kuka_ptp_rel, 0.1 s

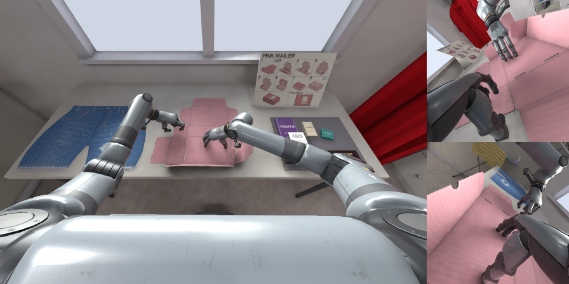R joints 35 38 -60 97 66 -48 -28, 498 -10 17, 1 2 -100, 18 98 2, 89, tips 17 -8 123, 28 99 125, 6 97 124, -17 100 121. L joints 30 25 -11 64 73 -79 -77, 598 215 18, 2 -13 -99, -18 98 -13, 28, tips 17 -16 108, 27 -77 109, 6 -44 75, -13 -40 67. Torso joints 667. Base. Camera 114 0 668, 53 0 -85, 0 -100 0

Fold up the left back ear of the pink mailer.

R: GRIP(87.5)
L: PTP_REL {A1 0.02, A2 0.01, A3 0.01, A4 -0.05, A5 0.03, A6 -0.01, A7 -0.04}
L: GRIP(28.2)
